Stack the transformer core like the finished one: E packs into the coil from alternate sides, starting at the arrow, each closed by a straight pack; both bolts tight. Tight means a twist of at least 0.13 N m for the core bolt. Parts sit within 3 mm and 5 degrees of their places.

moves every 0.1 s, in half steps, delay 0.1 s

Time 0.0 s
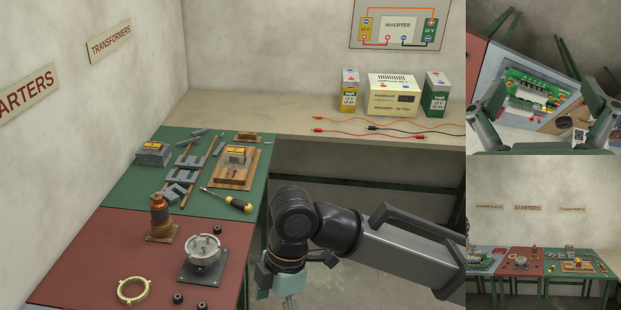C531 R513660376488599490538495408096e542615382

hold
R500498500
R500490500e500490500
R500480500e500480500
R500468500e500468500
R500456500e500456500
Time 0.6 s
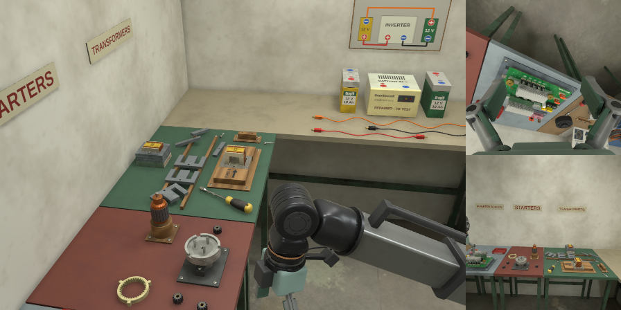C531 R513657376488599490538495408096e542612382

R500446500e500446500
R500434500e500434500
R500426500e498428502
R500426500e498426502
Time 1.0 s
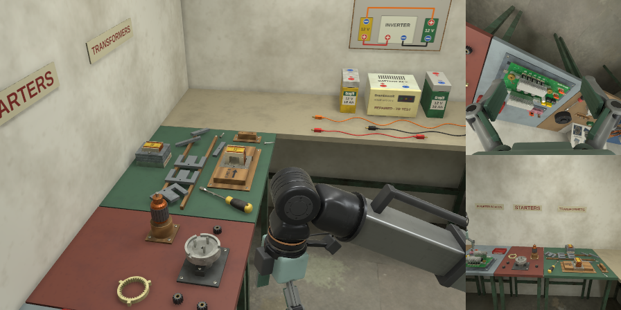C531 R513648376488599490538495408096e542603382

R500432500e500432500
R500438500e500438500
R500440500e500440500
R500438500e500438500
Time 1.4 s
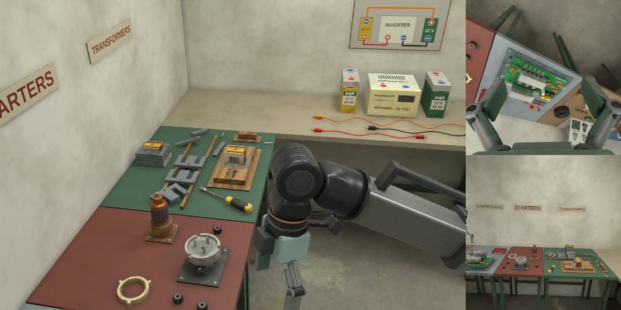C531 R513638376488599490538495408096e542593382

R500436500e500436502
R500436500e500436500
R500436500e500436500
R500436500e500436500
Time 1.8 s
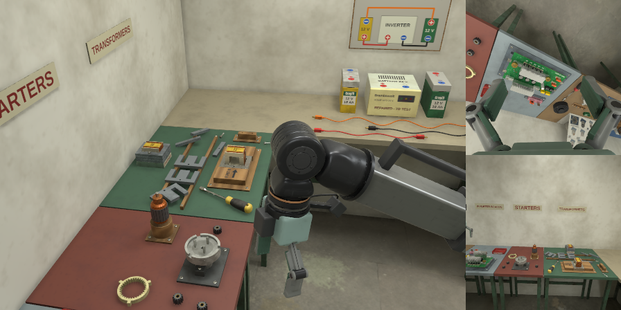C531 R513629376488599490538495408096e542586382

R500436500e500436500
R500436500e500436500
R500438500e500438500
R500438500e500438500
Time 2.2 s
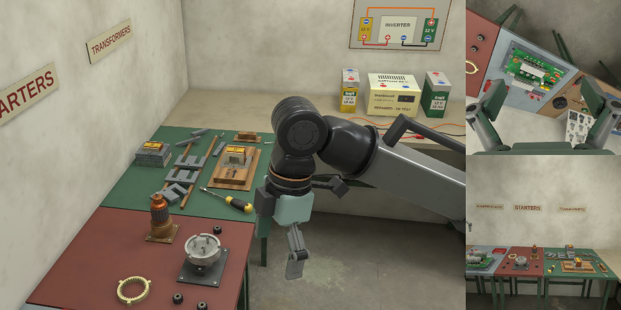C531 R513618376488599490538495408096e542573382

R500440500e500440500
R500442500e500442500
R500442500e500442500
R500442500e500442500
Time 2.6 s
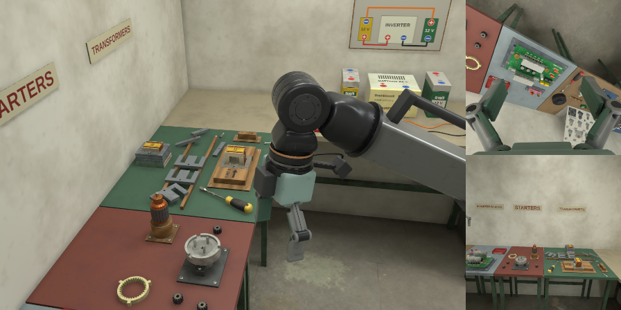C531 R513609376488599490538495408096e542564382

R500440500e500440500
R500440500e500440500
R500442500e500442500
R500448500e500446500
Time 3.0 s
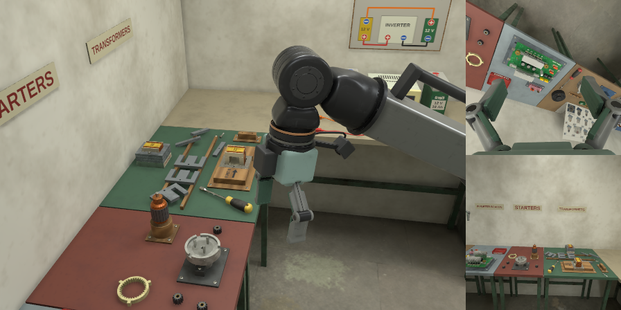C531 R513601376488599490538495408096e542558382

R500456500e500454502
R500468500
R500480500
hold
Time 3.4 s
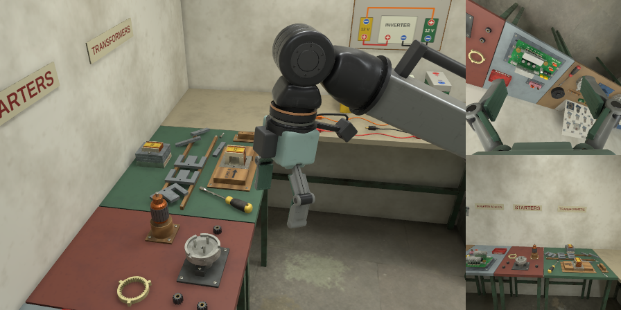C531 R513595376488599490538495408096e542550382

hold
hold
hold
hold
B501500500
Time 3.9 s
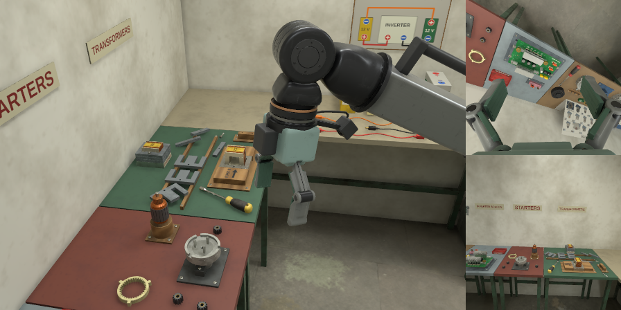C531 R513594376488599490538495408096e542549382

B506500500
B514500500
B523500500
B532500500
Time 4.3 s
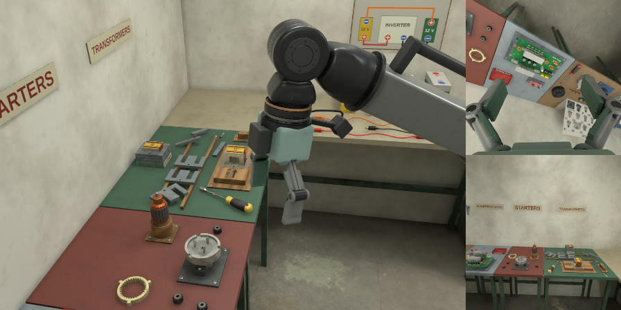C531 R510594377488599490538495408096e540549383

B540500500
B547500500
B553500500
B559500500
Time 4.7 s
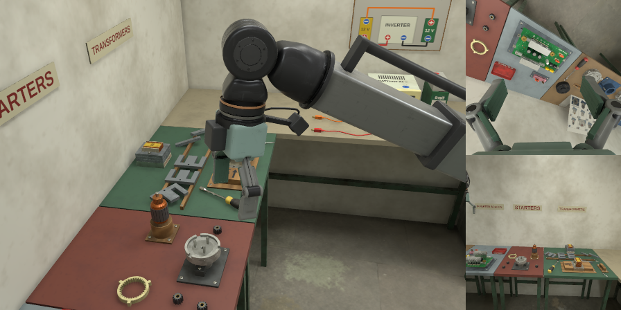C531 R493594380488599490538495408096e525549386

B564500500
B569500500
B572500500
B574500500
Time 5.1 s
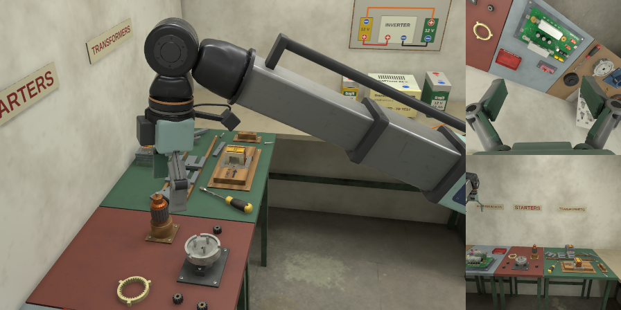C531 R463594386488599490538495408096e492549392

B575500500
B575500500
B574500500
B573500500
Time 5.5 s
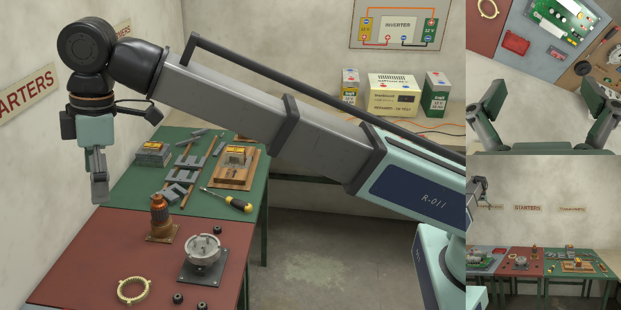C531 R433594392488599490538495408096e462549398

B570500500
B566500500
B561500500
B556500500
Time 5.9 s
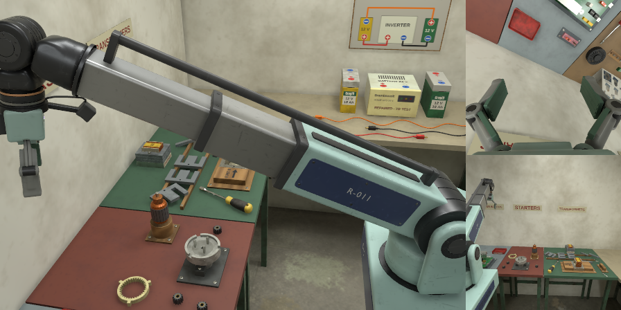C531 R409594397488599490538495408096e441549402

B550500500
B543500500
B535500500
B526500499
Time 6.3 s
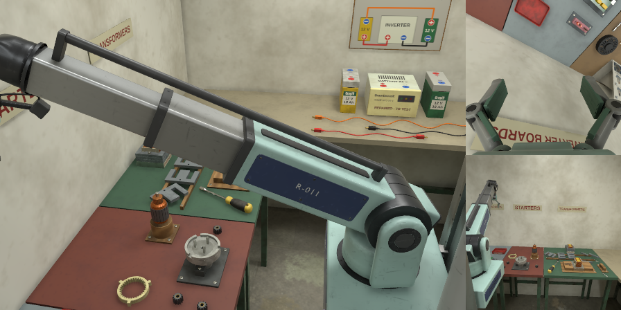C531 R388594401488599490538495408096e417549407

B517500499
hold
hold
hold
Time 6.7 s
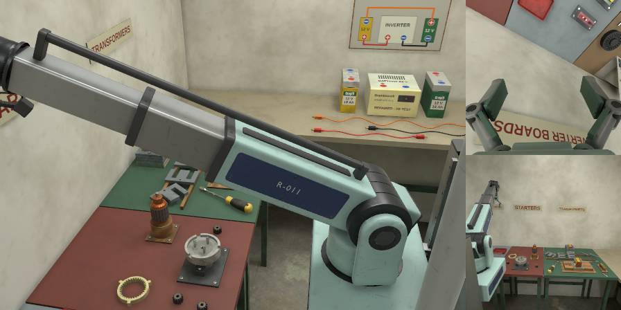C531 R384594403488599490538495408096e413549408

hold
hold
hold
R502502502500500500460
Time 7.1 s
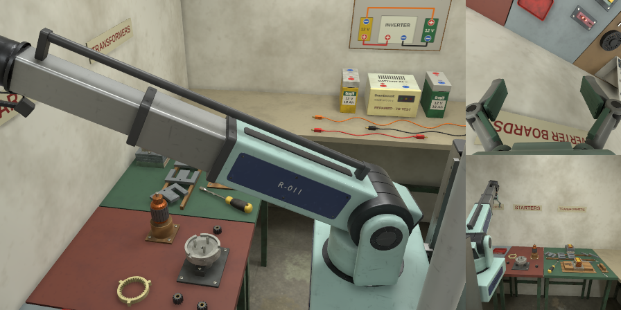C531 R384594402488599490538495408096e413549408

R506508518504494500460
R513518540506490500460
R525534570510484500466
R534550597512482502500
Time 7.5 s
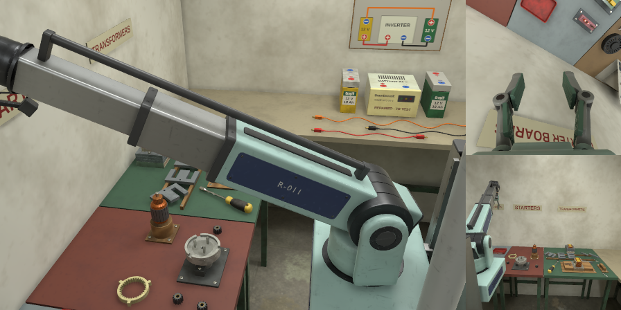C531 R386596407488599492542497409044e415551411

R542564615514480504500
R546572627516478506500
R548576631516478506500
R548578635516478506500
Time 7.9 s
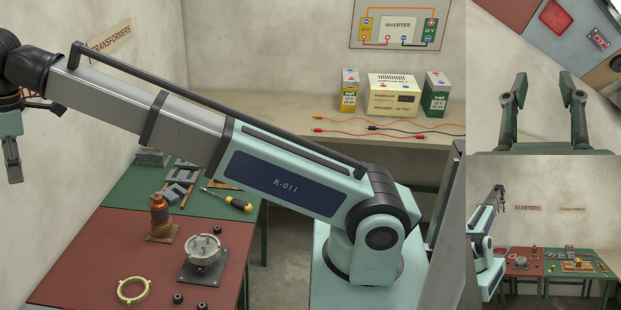C531 R391605422487599497550504414044e420557420

R548578635516480508500
R548580635516480508500
R548580635516480508500
R548580635516480508500
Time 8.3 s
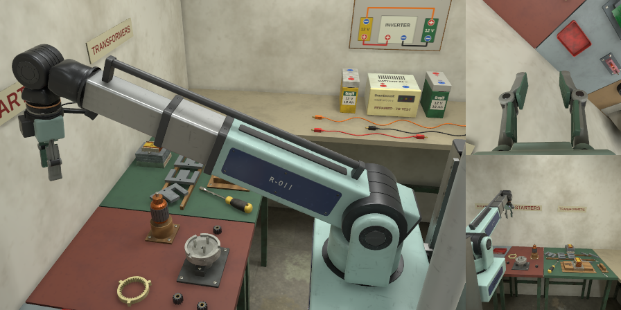C531 R399618446482598503560514421044e432571438

R548580635516480506500
R548580635516480506500
R548580633514480504500
R548580633514482502500
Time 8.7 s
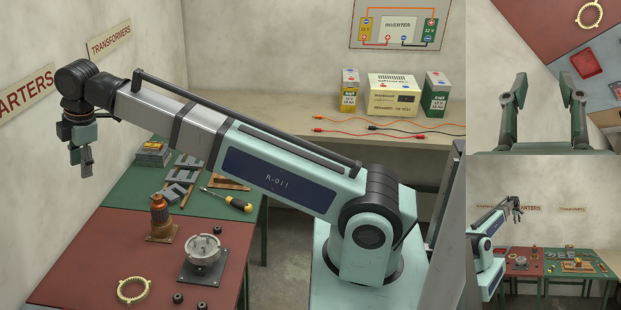C531 R405629464478597508566521428044e439580449

R548580633514482500500
R548580633514482498500
R548580635512482494500
R548580635512482492500
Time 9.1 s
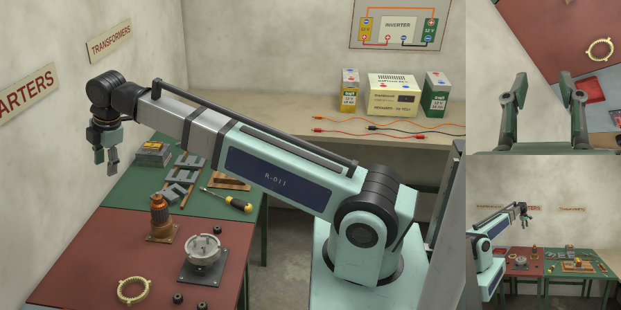C531 R413643486477597513574526438044e448594468

R548580635512482490500
R550582633512482488500
R550582633512482486500
R550582633512482484500
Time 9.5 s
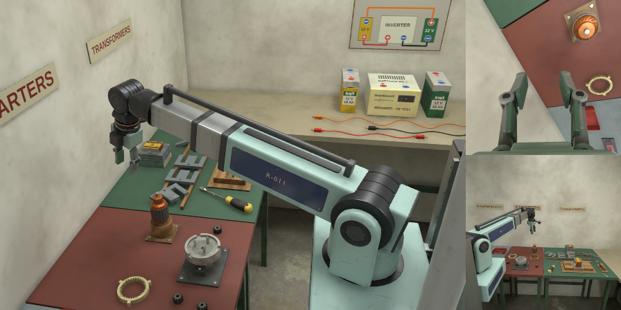C531 R420654504481597516580525446044e451601480

R550582633510482482500
R550582633510482480500
R550582633510482478500
R550582633512482476500
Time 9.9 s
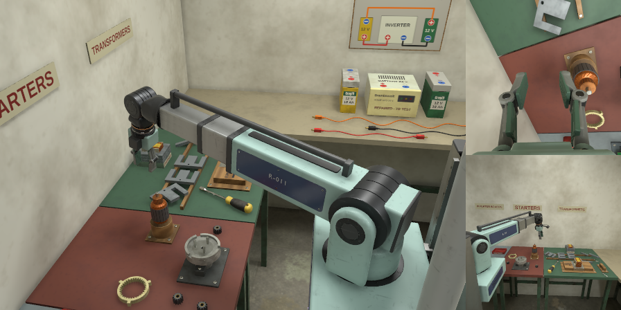C531 R427666525488597520587520455044e453612495

R550582633512482476500
R548582631512482476500
R548584631510480478500
R548584629510480478500
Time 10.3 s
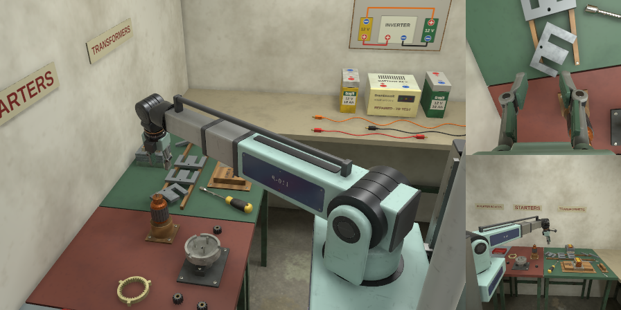C531 R434679545497597525593512465044e454622511

R546578621510480480500
R540570609510482482500
R530556585510484484500
R523542562508486488500
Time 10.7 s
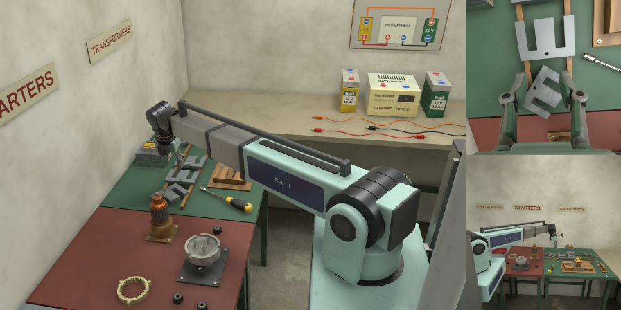C531 R441691563504595530597503475045e455634526

R513526536
hold
hold
hold
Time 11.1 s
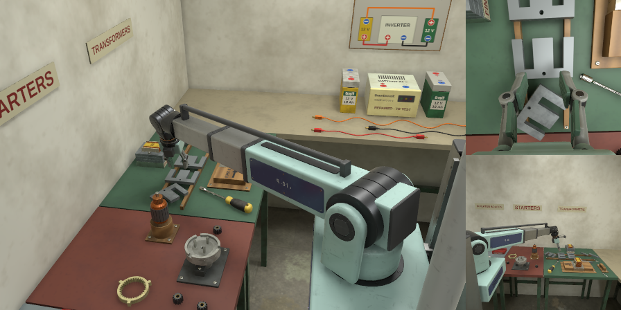C531 R443695569507594533598500480045e456639531

hold
R500516506
R502534510
R504554518
R504566522
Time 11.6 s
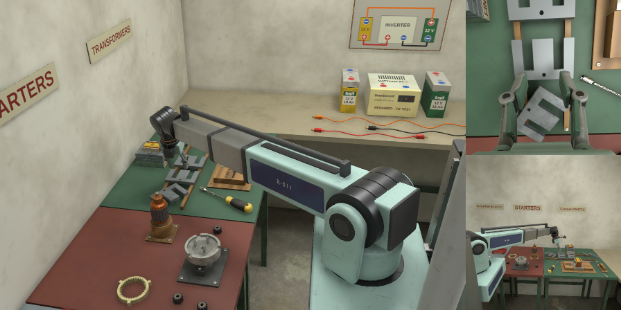C531 R443697570507594533598500480044e456641532

R506566522
R504560520
R504548516
R504538512
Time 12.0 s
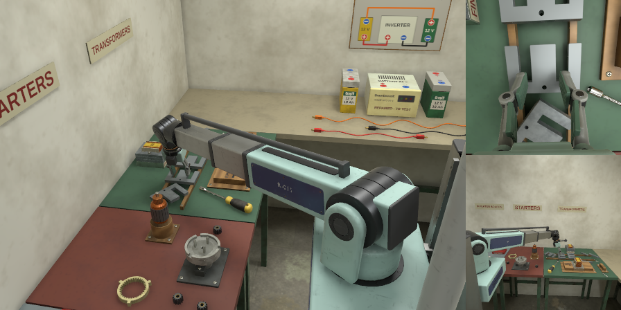C531 R444707573507594533598500480045e456649535

R502524508
hold
hold
hold
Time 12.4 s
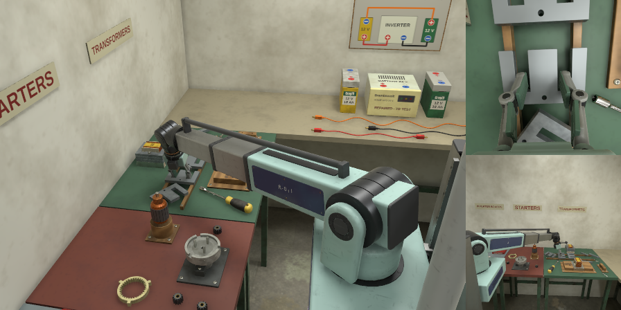C531 R444711574507594533598500480045e456653537

R500502500500498500460
R500502500500498500460
R500502500500500500460
R500500500500500500460
R500500500500500500490
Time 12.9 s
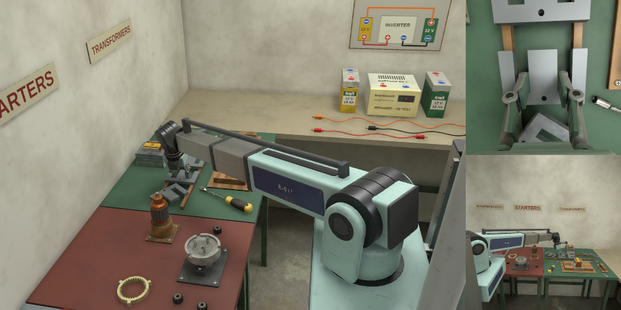C531 R444712574507594533598500481038e456654537

R500500500500500500490
R500490500500500500490
R500474500
R500460500
R500450500
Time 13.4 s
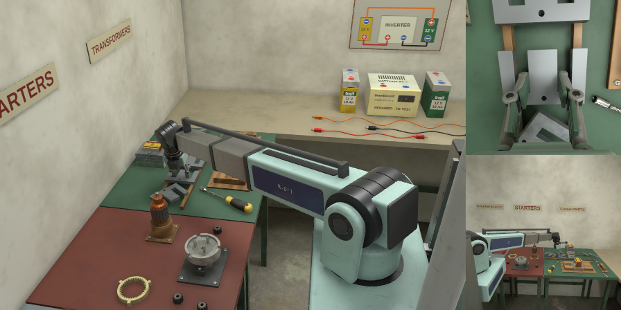C531 R444711575507594533598500481038e456653537

R500454498
R500468500
hold
hold
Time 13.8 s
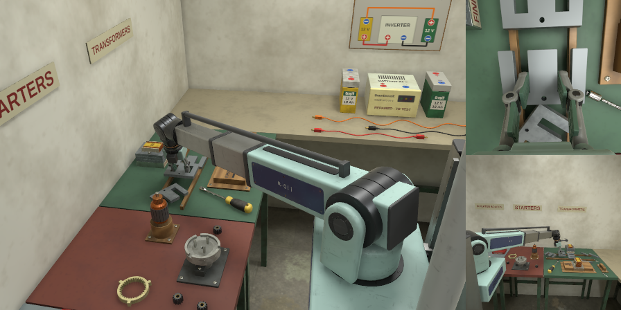C531 R444705575506594533598500481038e456647537

hold
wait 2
R516492498
R534488501
R564486501500500502500
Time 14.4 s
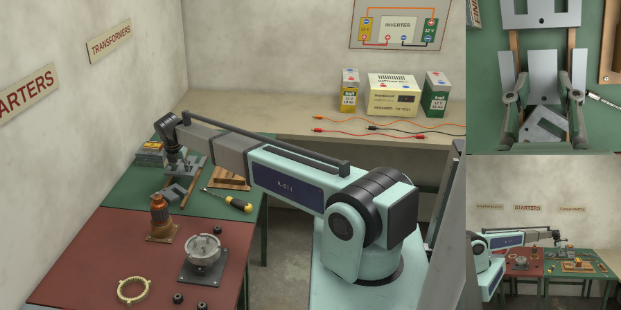C531 R445704575507594533598500481038e457647537

R590488502500500504500
R614492504
R634498504500500504500
R644502507500500500500
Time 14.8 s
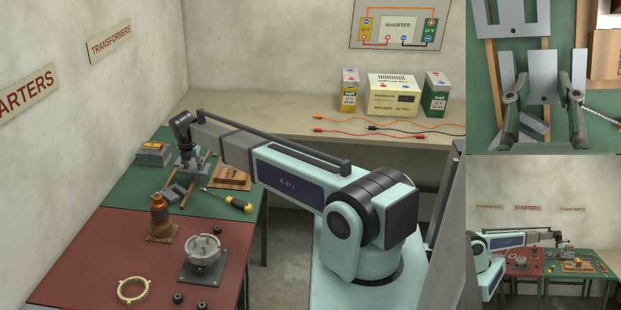C531 R461703575505594533598502481038e473646536

R648506507
R638506508502500496500
R620508508502500496500
R594510508
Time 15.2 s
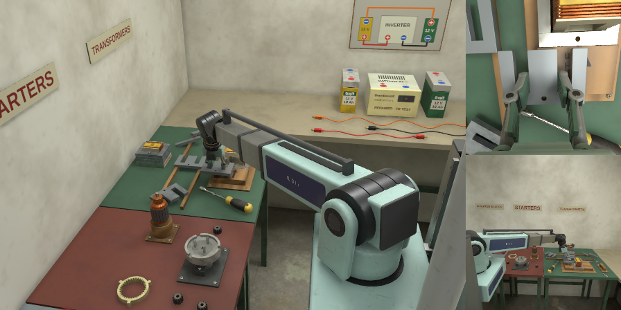C531 R482704577505594533598501481038e491647536

R566510507
R538506505500500498500
R520502502
hold
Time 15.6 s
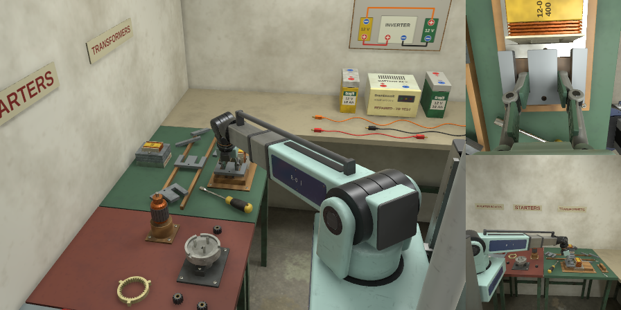C531 R491706578506594533598500481038e498648537

hold
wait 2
R500500504
R502504508
R504504518
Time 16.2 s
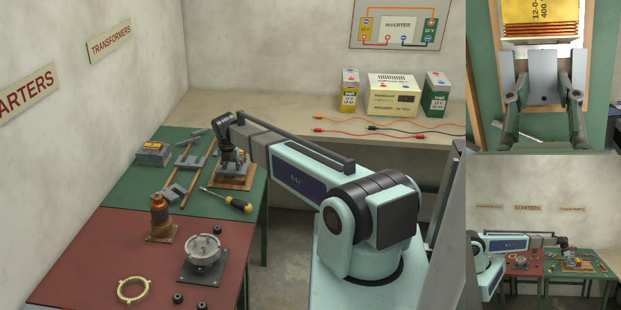C531 R491707578507594533598500481038e498649537

R506502526
R507498532
R507498534
R507498532
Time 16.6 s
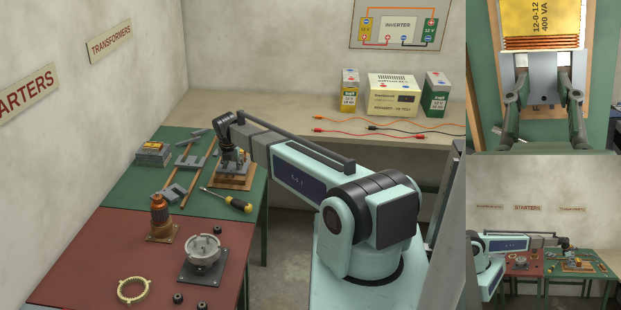C531 R492707581507594533598500481038e499649540

R505498528
hold
R502500510498500500510
R502500504498500500506
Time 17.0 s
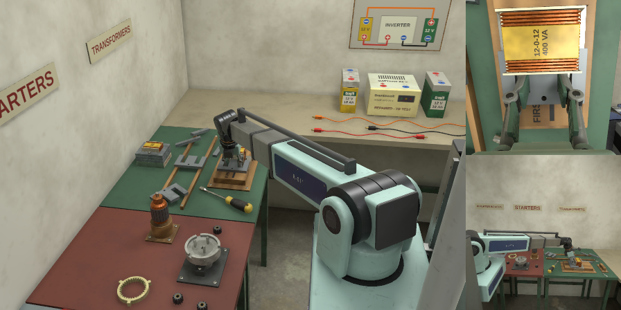C531 R493708586507594533598500481038e499650545

hold
hold
R500500500
hold
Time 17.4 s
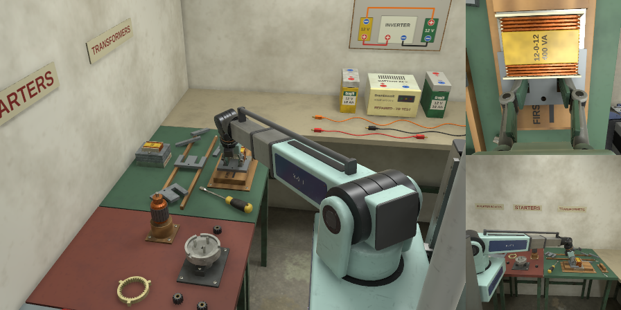C531 R493708586507594532598500481044e499649546

hold
R498484494
R496470486
R494466474498500502500
R491474462494500502500
R489488446490500502500
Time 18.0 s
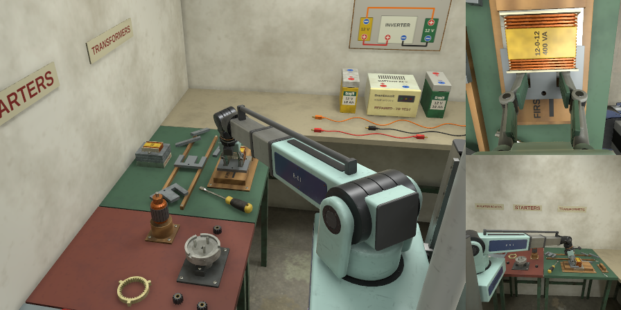C531 R493704585506594532598500481044e499647544

R487498436486500502500
R489508442486502502500
R491518456
R494526478494500502500
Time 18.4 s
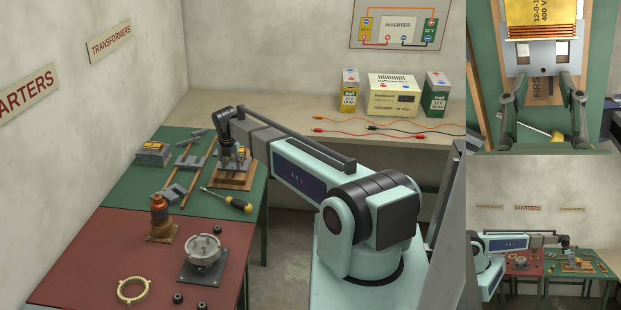C531 R491703575505596526598500480044e498645538

R498530496
R504524516
R507514532
R509506540
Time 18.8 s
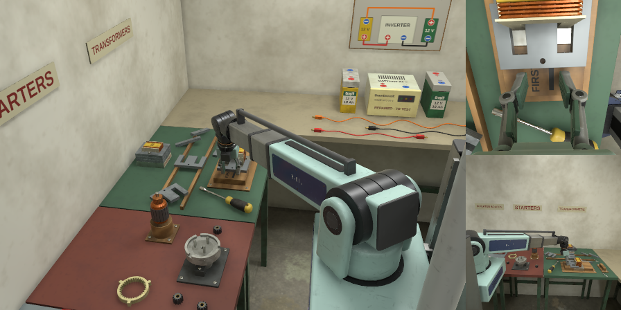C531 R490707574505597524598500480044e498648538

R509502544
R507500540
R505500532
R504500522
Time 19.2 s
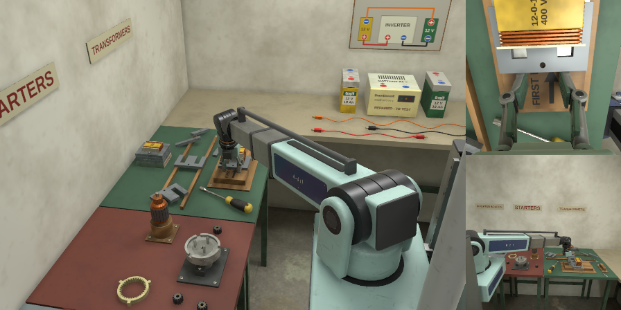C531 R492708580505597523598500481044e499648545

hold
hold
hold
hold
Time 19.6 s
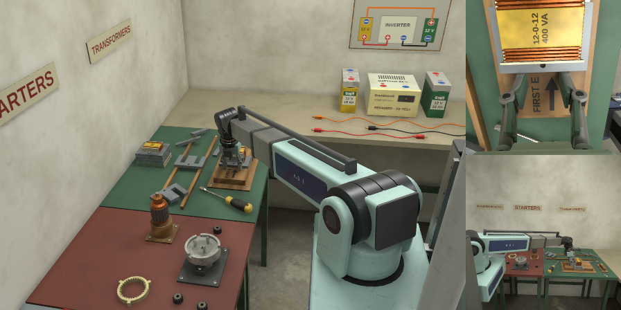C531 R492708582505597524598500481044e499648546

R500490496
R498478492498502500490
R496452494498502502490
R496430504496504504488
R493406530496504508500
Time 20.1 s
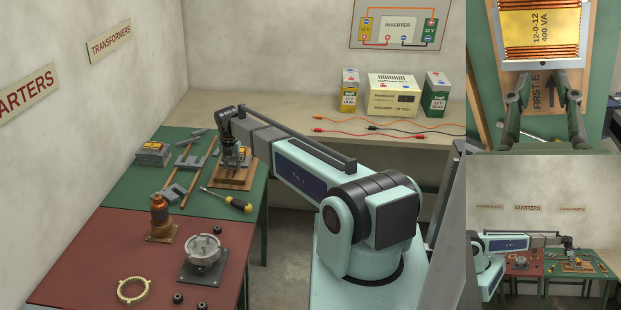C531 R492705582505597523598500480034e499646546

R489392560496504512500
R484404596500504516500
R480428624502504516500
R477464646502506514500
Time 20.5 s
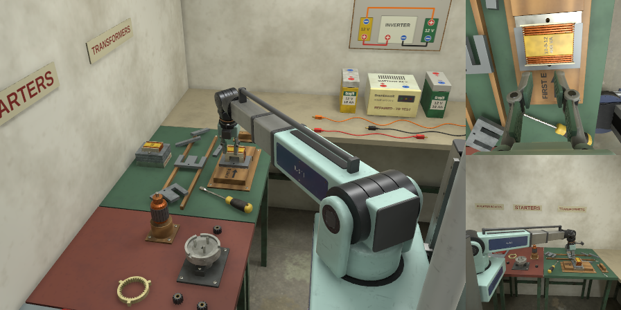C531 R490689591499598522597506478030e500631558

R475496656
R475522658496506504500
R475542654490506500500
R475558650482506498500
